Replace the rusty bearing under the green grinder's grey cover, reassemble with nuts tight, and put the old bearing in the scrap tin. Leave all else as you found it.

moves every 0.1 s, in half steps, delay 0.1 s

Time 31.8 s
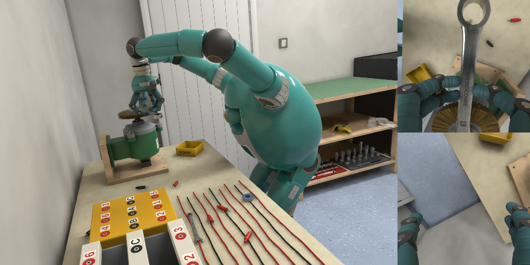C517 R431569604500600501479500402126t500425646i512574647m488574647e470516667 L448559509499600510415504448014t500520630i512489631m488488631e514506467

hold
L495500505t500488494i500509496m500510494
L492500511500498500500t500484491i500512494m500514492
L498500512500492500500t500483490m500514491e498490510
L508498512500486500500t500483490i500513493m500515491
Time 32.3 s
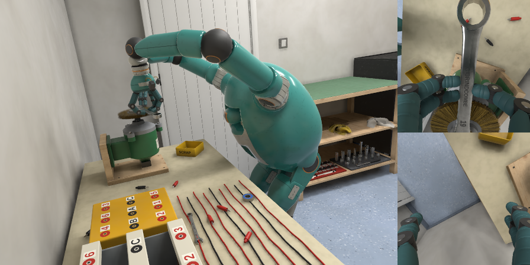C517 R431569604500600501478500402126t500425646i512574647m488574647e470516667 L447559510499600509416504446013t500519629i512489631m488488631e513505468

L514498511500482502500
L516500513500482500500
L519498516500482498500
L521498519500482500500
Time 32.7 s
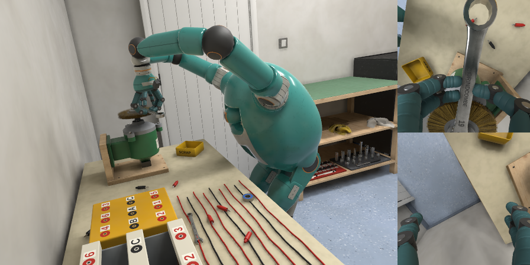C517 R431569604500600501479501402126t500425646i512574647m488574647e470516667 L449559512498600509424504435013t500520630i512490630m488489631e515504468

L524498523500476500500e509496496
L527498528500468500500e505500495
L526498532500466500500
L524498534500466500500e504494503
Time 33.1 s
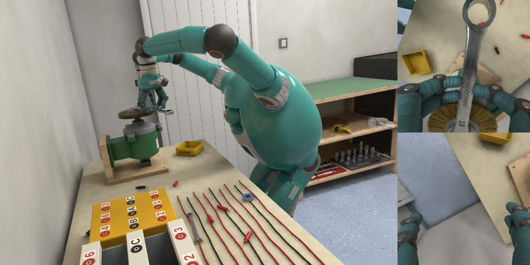C517 R431569604500600501479501402126t500425646i512574647m488574647e470516667 L454559516495600508439504421013t500520630i512490630m488489631e517503467

L522498533500466500500e498500502
L518498532502466500500
L514498531502466500500e496496509
L512500531500464500500e492500511
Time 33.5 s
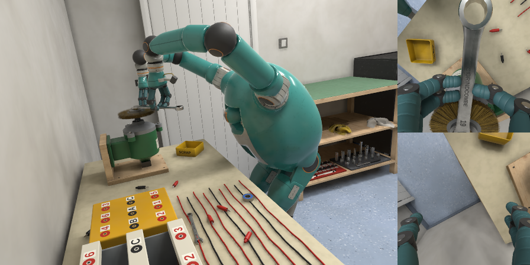C517 R431569604500600501478500402126t500425646i512574647m488574647e470516667 L457559523494600507458504409013t500520630i512490631m488489631e517502468

L510500533500466500500e489498514
L506498530500468500500e489498514
L505498517500480500500
hold
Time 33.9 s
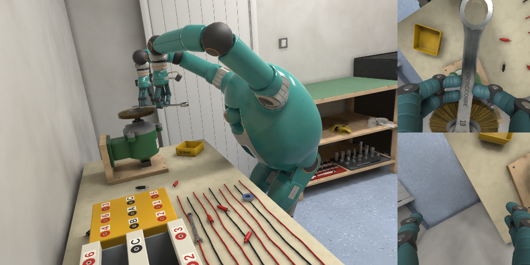C517 R431569604500600501478500402126t500425646i512574647m488574647e470516667 L459559529492600505481504402013t500520630i512490631m488489631e515502471

hold
hold
hold
L499498496500504500500
L499498494500506500500
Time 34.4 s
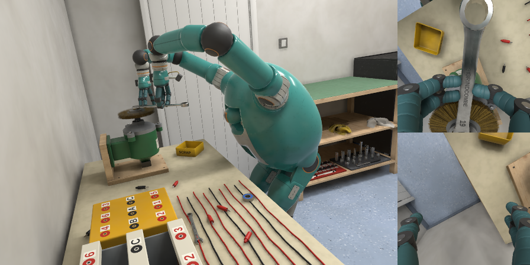C517 R431569604500600501478500402126t500425646i512574647m488574647e470516667 L459559529492600505482504402013t500520630i512490631m488489631e514502471

L499500496
hold
hold
hold
L506498499
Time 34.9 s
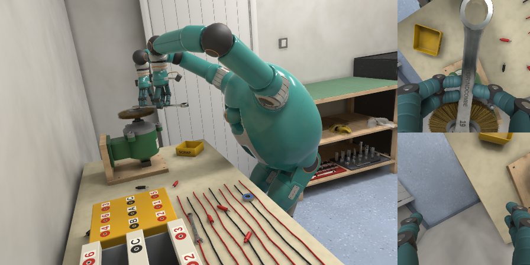C517 R431569604500600501478500402126t500425646i512574647m488574647e470516667 L459559528493600506479504402013t500520630i512490631m488489631e514502470

L512498500
L510498500
hold
hold
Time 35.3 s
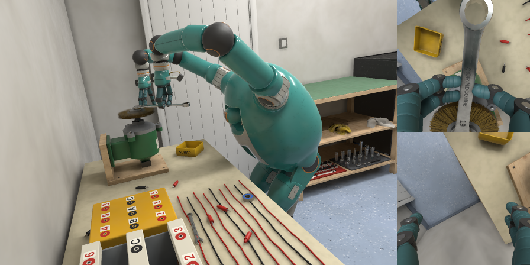C517 R431569604500600501478500402126t500425646i512574647m488574647e470516667 L460559528493600506479504402013t500520630i512490631m488489631e515502470

hold
hold
hold
Lt500482489i500511494m500514492
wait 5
L506498499t500483490i500511495
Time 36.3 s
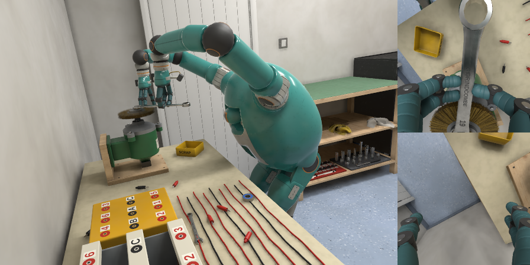C517 R431569604500600501479500402126t500425646i512574647m488574647e470516667 L460559528493600506479504402013t500519629i512489631m488488631e515502470

R501496496500504500500t500504500i500496500m500496500 L516498499t500485492i500510496m500513493
R505476476500524500500t500512500i500488500m500488500 L535498501t500486492i500509496m500512493e514504482
R512456453500550500500 L551494500t500487493m500511493e518508473
R518460432500574500500t500510499i500489499m500489499 L568484498i500509496e526502471
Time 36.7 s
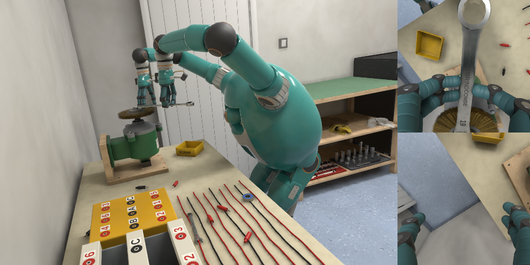C517 R432564599500600500460500408112t500435646i512564647m488564647e469513663 L467558529492600505479504402013t500519629i512489632m488488631e518503466

R519474418500586502500t500507499i500489499m500489499 L578474500t500488494m500511494e531502470
R516484413500592502500t500506500i500489500m500489500 L584482501i500508496m500510494e535502470
R514484413500594500500t500506500i500488500m500488500 L582496499
R510482412500594500500t500506500i500487497m500487497e494466419 L552512496500498500500
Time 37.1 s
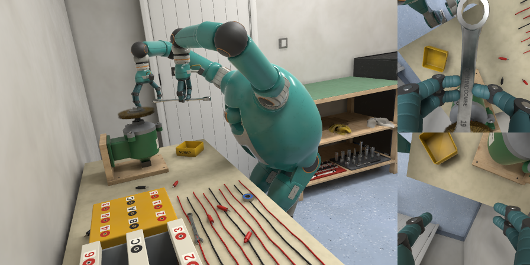C517 R436559581500600500412500453092t500442646i512551647m488551647e466506648 L485555529492600506479504402014t500519630i512489632m488488631e526503460

R506482413500594502500t500507500i500488494m500488494e492480423 L518532493500496502500t500489494
R500482412500594502500t500508500i500487488m500487488 L502564490500494502500
R496486413500594500500t500509500i500488487m500488487 L500592490500492502500
R492484412500594502500t500509496i500489490m500489490 L502602488502492502500
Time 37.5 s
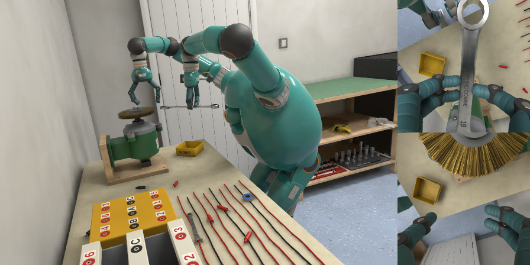C517 R436555562501600500402501521066t500451646i512534636m488534636e465502629 L487568527490599505484503401014t500519630i512489632m488488631e526507457

R490482412500594502500t500510492i500490494m500490494 L504604489501492504500
R485482413500592502500t500510489i500491498m500491498 L502602490501492504500e481532492
R483486417500588502500t500512487i500494499m500494499 L502602490499494504500e476532495
R480498420500568502500t500510491 L502602490499492504500e473536494
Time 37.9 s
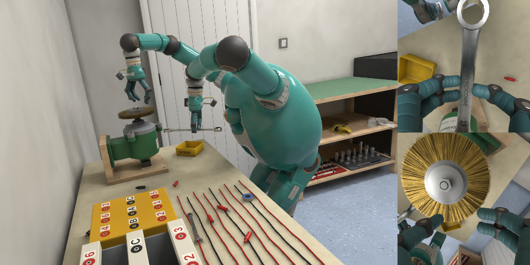C517 R433552543501600500438500578042t500465635i512524630m488524630e468502608 L488591524488599504489503401014t500519630i512489632m488488631e521514455

R482512429500542502500t500508495 L502598490501492504500e472540498
R489512457500518502500t500506498e500526453 L502576492e478536497
Rt500506499 L503552496500498502500
Rt500504500 L502538500
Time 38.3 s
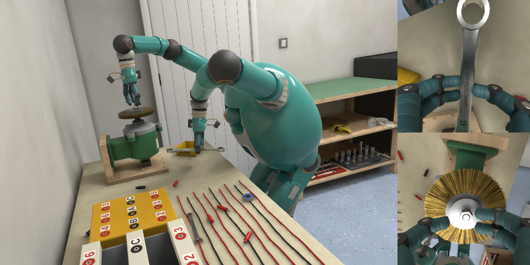C517 R431553532500600500454500589032t500474629i512523630m488523630e468506596 L488609523486599504493503400014t500519630i512489632m488488631e515522454

R500500502498500500500 L502540498e485538495
L497538495e488576481
R500502500t500501500 L478526497500498500500e488582481
L457514501
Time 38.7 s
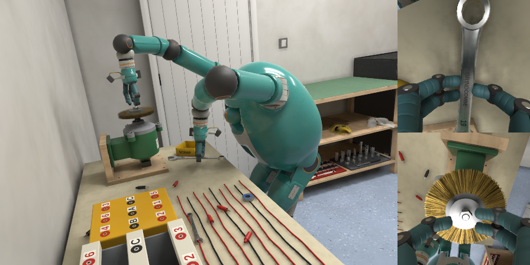C517 R431553533501600499454501589030t500476629i512523630m488523630e468506596 L488616522486599503493502400014t500519630i512489632m488488631e513531452

L452512504
L460518506
L477516503
L494510501
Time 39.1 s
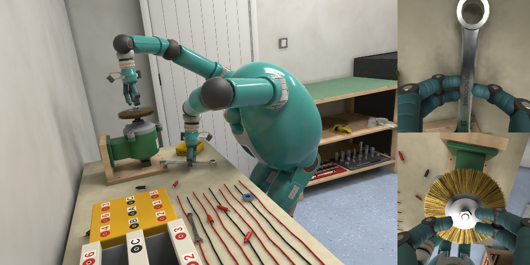C517 R431553533501600499454501589029t500476629i512523630m488523630e468506597 L478620523486599503494502400014t500519630i512489632m488488631e509539454

L500504500
hold
hold
hold
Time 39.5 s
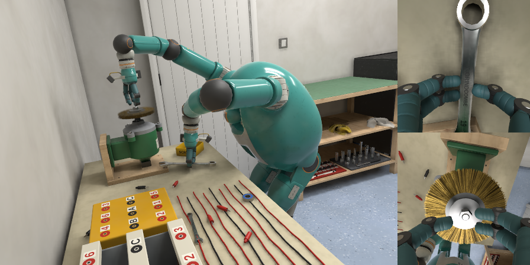C517 R431553533501600499454501589029t500476629i512523630m488523630e468506596 L478621523486599503494502400014t500519630i512489632m488488631e509539454

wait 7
L500500500t500494497i500505497m500506497
Lt500499500i500501500m500501500
Lt500501500i500499500m500499500
Lt500502499i500497500m500497499
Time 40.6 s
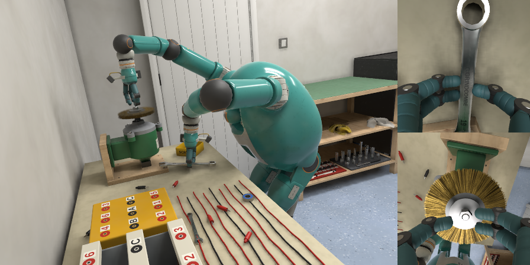C517 R431553533501600499454501589029t500476629i512523630m488523630e468506596 L478621523486599503494502400015t500520630i512488632m488488632e509539454

Lt500503499i500496500m500496499
Lt500507500i500490499m500491499
Lt500506500i500490499m500491500
Lt500501500i500493499
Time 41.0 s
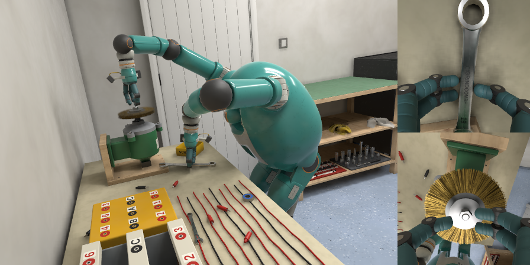C517 R431553533501600499454501589029t500476629i512523630m488523630e468506596 L478621523486599503494502400023t500524630i512484632m488483631e509539454

hold
Lt500497500
Lm500500499
hold
hold
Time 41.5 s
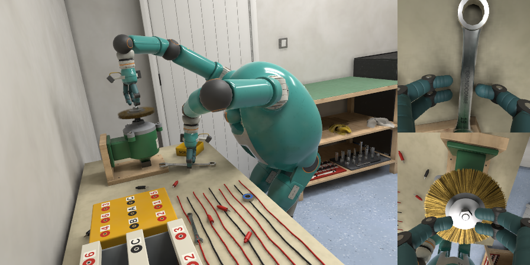C517 R431553533501600499454501589029t500476629i512523630m488523630e468506596 L478621523486599503494502400030t500524630i512477631m488477631e509539454

hold
R500504502502518500500 L500480500
R501508506502534502500t500503499i500497499m500497499 L501456496
R503512505502538502500t500501500i500499500m500499500 L496434479500500498500
R502514502500538500500t500504498i500497499m500497499 L492422460499500496500
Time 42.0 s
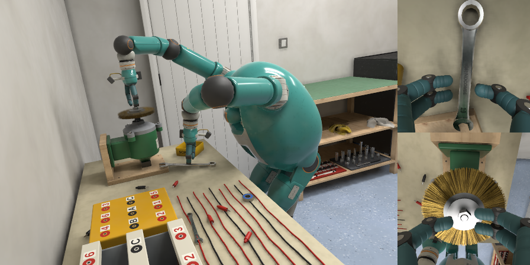C517 R431555534500600500472499596027t500478629i512522630m488522630e468506597 L478612521486599503494502400030t500524630i512477631m488477630e512535452

R500516500500540500500t500499501i500501501m500501501 L488422438497500493500
R498514500500538500500t500502501i500497501m500497501 L485428425497500493500e561466470
R500508500500522500500t500503501i500496501m500496501 L484432421497500493500e559474473
Ri500495500m500495500 L484434419498500491500e554480476
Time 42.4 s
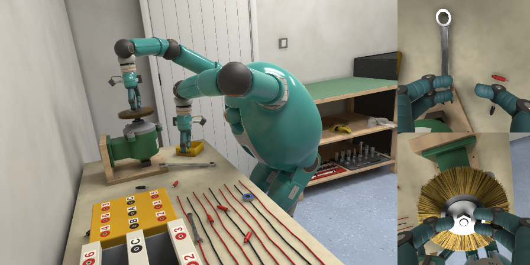C517 R431558534500600500497500600023t500480630i512520631m488520631e468506598 L475596506490600502494501400030t500524630i512477631m488477630e525528445

Rt500504500i500495500m500495500 L484434419498500491500e542486484
Rt500503500i500495500m500495500 L484432419497500493500e537484489
Rt500503500i500495500m500495500 L484434419497500493500
Rt500498500i500495500m500495500 L484432419498500491500
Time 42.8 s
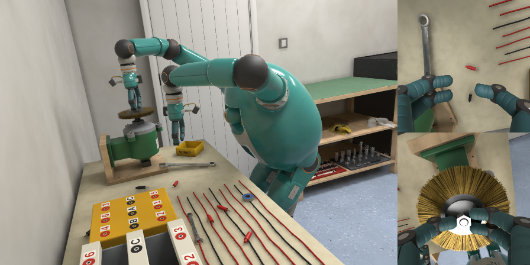C517 R431558534500600500497500600014t500483630i512514631m488514631e468506598 L472581488496600501494501400030t500524630i512477631m488477630e534525442

Ri500498500m500495500 L484432421497500493500
Rt500501499i500499499m500499499 L484438427
Rt500505498i500497498m500497498 L491462453498500498500
Rt500507497i500496497m500497497
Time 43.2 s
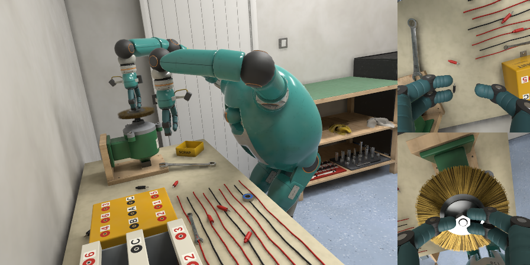C517 R431558534500600500497500600013t500482629i512513631m488512631e468506598 L469569474500600501494501400030t500524630i512477631m488477630e537523442

hold
R500500500500492500500i500495498m500495498
R500500500500452500500t500505498e500500500
R500500498500410500500
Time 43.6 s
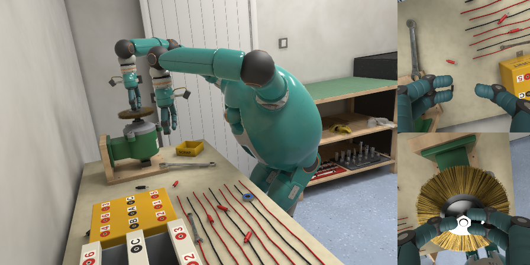C517 R431558534500600501490499599012t500484629i512512630m488512630e468506598 L469569474500600500494500400030t500524630i512477631m488477630e536523442

R500500498500390498500
R500500500500386498500i500494497e489512506
R500500500498386498500t500506497m500494497
R500500498498384498500t500507497i500493497
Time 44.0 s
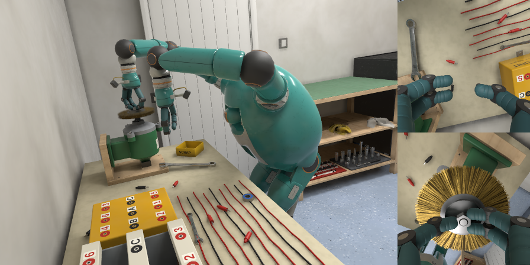C517 R431558534499600501421499561011t500484629i512512631m488512631e466508599 L469569474500600500494500400030t500524630i512477631m488477630e536523442

R502500500500384498500t500508496m500493496e491512504
R502500500500384500500i500492496
R502500500500386498500
R502500500500386498500e492512500
